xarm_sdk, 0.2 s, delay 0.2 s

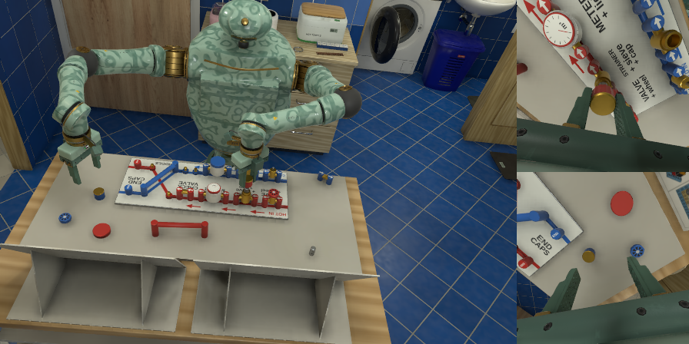R 559 -408 173, -1 1 -100, 91 -42 -1, 69. L 487 57 132, 0 1 -100, -66 75 1, 32. Base. Camera 1419 23 1045, -73 5 -68, -3 99 11
right.set_servo_cartesian([558.8, -408.3, 172.7, -179.5, -0.4, 65.4])
right.set_gripper_position(533)
left.set_servo_cartesian([486.7, 57.5, 131.6, 179.5, 0.6, -138.4])
left.set_gripper_position(245)
base.move(0.0, 0.0, 0.0)

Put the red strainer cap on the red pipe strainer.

right.set_servo_cartesian([558.8, -408.5, 172.6, -179.5, -0.4, 65.4])
left.set_servo_cartesian([487.1, 57.8, 126.3, 179.8, 0.4, -138.4])
left.set_gripper_position(156)
base.move(0.0, 0.1, 0.0)
